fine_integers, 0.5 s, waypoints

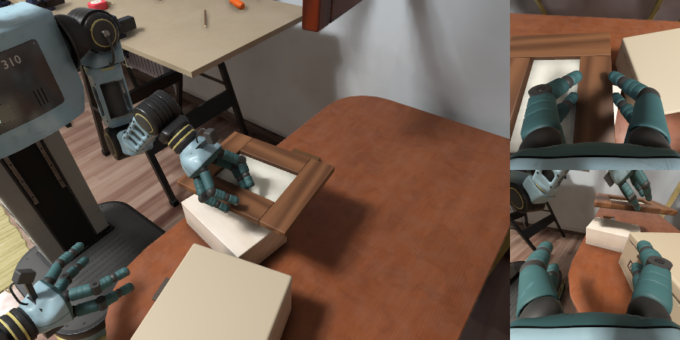R 421 -74 145, -10 97 -20, 99 13 11, 112, tips 19 -66 131, 19 66 131, -19 66 131, -19 -66 131. L 531 189 191, 76 11 -64, 10 -99 -6, 35, tips 19 26 131, 19 -25 131, -19 -34 132, -19 33 132. Camera 896 -156 697, -50 55 -67, 78 63 -6
42109,-7387,14461,-12043,-14922,-11091,11170,1857,-6583,13116,1857,6568,13122,-1857,6568,13122,-1857,-6568,13122,53088,18867,19084,-27606,-1004,-12911,3457,1857,2570,13091,1857,-2506,13105,-1857,-3385,13246,-1857,3344,13209

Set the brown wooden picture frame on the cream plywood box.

42097,-7400,14462,-12055,-14936,-11101,11170,1857,-6583,13117,1857,6567,13123,-1857,6567,13123,-1857,-6567,13123,47798,14710,13041,-27512,-1170,-12713,3552,1857,2656,13129,1857,-2614,13115,-1857,1207,11343,-1857,-1158,11308
